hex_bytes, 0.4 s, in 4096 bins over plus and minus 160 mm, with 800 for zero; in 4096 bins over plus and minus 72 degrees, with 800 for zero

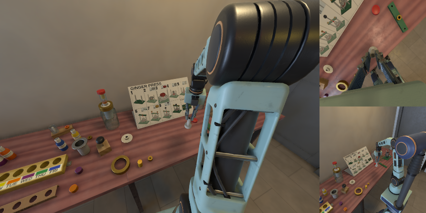R 177 450 501, 2 99 10, 98 0 -21, 19. Base. Camera 1574, 0 60 80, 100 0 0

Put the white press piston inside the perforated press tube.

800800800800800800E528504757FF
